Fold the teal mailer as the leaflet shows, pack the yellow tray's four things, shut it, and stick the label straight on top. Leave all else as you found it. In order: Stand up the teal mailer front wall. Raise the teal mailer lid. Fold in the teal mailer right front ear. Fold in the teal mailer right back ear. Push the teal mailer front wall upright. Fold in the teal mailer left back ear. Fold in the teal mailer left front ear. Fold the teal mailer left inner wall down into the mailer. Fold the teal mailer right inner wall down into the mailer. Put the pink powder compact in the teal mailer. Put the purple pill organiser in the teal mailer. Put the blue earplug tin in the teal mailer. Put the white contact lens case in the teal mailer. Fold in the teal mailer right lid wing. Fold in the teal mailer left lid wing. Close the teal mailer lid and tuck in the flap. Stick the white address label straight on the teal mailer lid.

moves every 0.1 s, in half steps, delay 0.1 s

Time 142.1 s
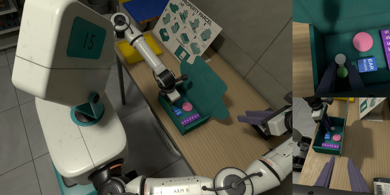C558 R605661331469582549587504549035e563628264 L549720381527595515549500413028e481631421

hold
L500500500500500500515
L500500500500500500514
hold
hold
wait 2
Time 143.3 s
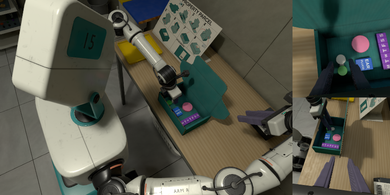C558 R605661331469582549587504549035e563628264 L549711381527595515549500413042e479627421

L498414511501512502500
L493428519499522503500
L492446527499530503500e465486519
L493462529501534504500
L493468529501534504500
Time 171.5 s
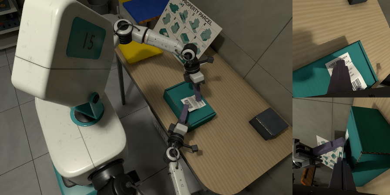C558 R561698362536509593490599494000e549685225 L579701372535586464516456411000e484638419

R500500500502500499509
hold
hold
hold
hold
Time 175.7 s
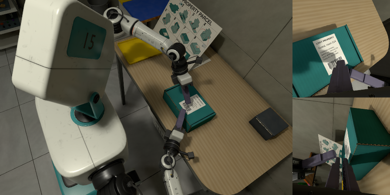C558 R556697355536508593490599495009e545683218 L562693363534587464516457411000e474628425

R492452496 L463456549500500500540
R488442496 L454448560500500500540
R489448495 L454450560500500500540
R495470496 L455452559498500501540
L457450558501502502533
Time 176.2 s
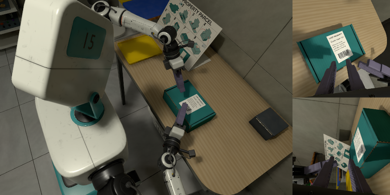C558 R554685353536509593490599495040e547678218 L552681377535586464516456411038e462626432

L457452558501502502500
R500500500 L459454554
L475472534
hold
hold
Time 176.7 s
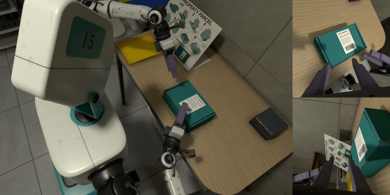C558 R554684354536508593490599495040e547677218 L542670389535586464515456411060e449625437

hold
hold
hold
L500500500
hold
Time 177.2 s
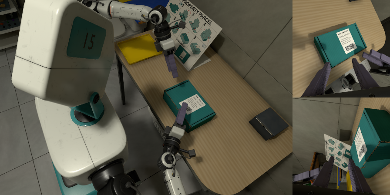C558 R554685353536508593490599495040e547677218 L543670389534587464515457411060e449625437

hold
hold
hold
hold
hold
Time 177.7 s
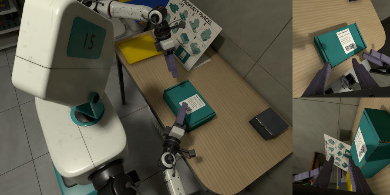C558 R554685353536508593490599495040e547677218 L543670389534587464515457411060e449625437

done
